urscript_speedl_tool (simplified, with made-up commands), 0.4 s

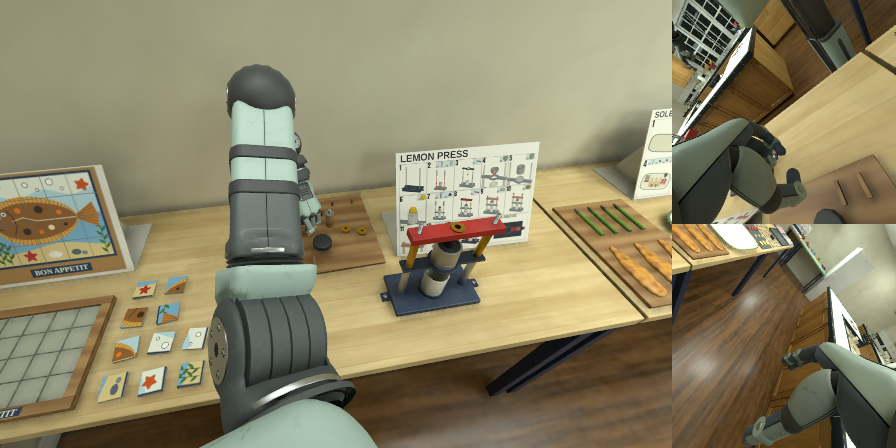R 448 370 -118, 0 100 0, 100 0 0, 81, tips 13 -8 103, 20 86 105, 5 88 106, -9 34 55. L -78 528 489, -2 100 0, -51 -1 86, 11, tips 14 -23 91, 14 -56 92, 5 -36 61, -8 -34 55. Base. Head 65 46. Camera 1553, 0 73 69, 100 0 0

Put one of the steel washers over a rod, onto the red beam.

right: speedl(in_tool([0.000, 0.000, 0.000, 0.00, 0.00, 0.00]), a=5)
right: rq_move(0)
right: set_thumb([0.000, 0.000, 0.000])
right: set_index([0.000, 0.000, 0.000])
right: set_middle([0.000, 0.000, 0.000])
right: set_ring([0.000, 0.000, 0.000])
left: speedl(in_tool([-0.066, -0.007, 0.049, 0.01, 0.00, -0.70]), a=5)
left: rq_move(209)
left: set_thumb([0.000, 0.000, 0.000])
left: set_index([0.000, 0.000, 0.000])
left: set_middle([0.000, 0.000, 0.000])
left: set_ring([0.000, 0.000, 0.000])
set_base([0.000, 0.000, 0.000])
set_head([0.00, 0.00])
